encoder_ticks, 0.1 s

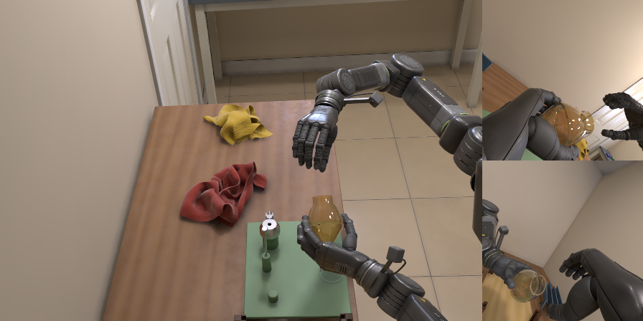R joints 116 80 -83 115 143 -35 -32, 455 -194 322, 33 64 -70, 41 57 71, 58, tips 15 10 125, 21 83 126, 4 83 125, -12 84 122, -28 86 109. L joints 117 33 -115 122 -32 -36 -140, 466 -96 248, -6 -100 3, -100 6 -6, 68, tips 15 -7 124, 21 -90 125, 4 -91 125, -12 -86 122, -28 -88 109. Torso joints 192. Camera 711 711 1164, -7 -75 -66, -98 16 -8
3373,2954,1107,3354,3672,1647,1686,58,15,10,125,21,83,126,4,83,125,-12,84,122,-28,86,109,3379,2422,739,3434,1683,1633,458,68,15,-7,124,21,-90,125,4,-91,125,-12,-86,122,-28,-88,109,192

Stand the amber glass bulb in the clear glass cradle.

3356,2941,1081,3388,3645,1708,1694,58,15,10,125,21,83,126,4,83,125,-12,84,122,-27,86,109,3375,2415,736,3455,1724,1597,462,53,17,-26,123,21,-77,125,4,-84,124,-12,-86,122,-28,-88,109,196
